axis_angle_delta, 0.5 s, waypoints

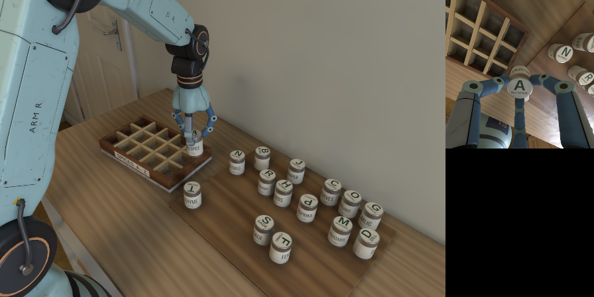R 464 155 160, 1 -1 -100, 18 -98 1, 38, tips 0 -28 146, 24 13 146, -22 12 146. Base. Camera 26 -410 678, 54 57 -62, 73 -69 1

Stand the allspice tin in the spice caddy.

position: 1.1 19.7 0.0; rotation: 0.04 0.00 -1.00 18.3; gripper: 2.3; thumb: 0.0 1.7 -0.7; index: -2.0 -1.2 -0.9; middle: 2.0 -1.2 -1.0
